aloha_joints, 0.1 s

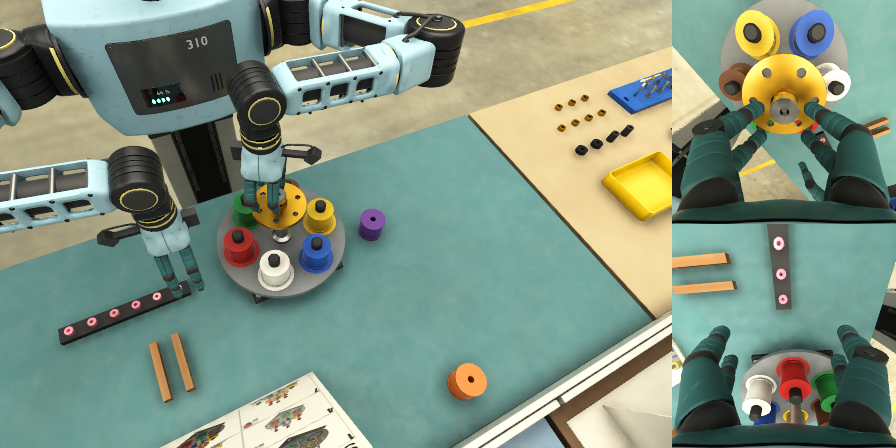R joints 93 45 -94 128 -89 87 86, 353 -114 131, 0 0 -100, -100 7 0, 112, tips 19 -64 131, 19 64 131, -19 64 131, -19 -63 132. L joints 99 35 -86 126 -78 93 61, 331 66 198, 0 0 -100, 86 -50 0, 40, tips 18 28 131, 19 -28 131, -19 -28 131, -19 28 131. Torso joints 729. Base. Camera 751 -51 783, -45 29 -84, 44 89 7
[1.733, 0.611, -1.504, 2.194, -1.369, 1.621, 1.064, 0.36, 0.018, 0.028, 0.131, 0.019, -0.028, 0.131, -0.019, -0.028, 0.131, -0.019, 0.028, 0.131, 1.629, 0.792, -1.645, 2.235, -1.560, 1.519, 1.507, 1.00, 0.019, -0.064, 0.131, 0.019, 0.064, 0.131, -0.019, 0.064, 0.131, -0.019, -0.063, 0.132, 0.729, 0.000, 0.000, 0.000]

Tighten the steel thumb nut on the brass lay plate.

[1.781, 0.596, -1.553, 2.154, -1.359, 1.588, 1.635, 0.28, 0.018, 0.021, 0.131, 0.019, -0.022, 0.131, -0.019, -0.022, 0.131, -0.019, 0.022, 0.131, 1.629, 0.792, -1.645, 2.236, -1.560, 1.519, 1.507, 1.00, 0.019, -0.065, 0.131, 0.019, 0.064, 0.131, -0.019, 0.064, 0.131, -0.019, -0.064, 0.131, 0.729, 0.000, 0.000, 0.000]
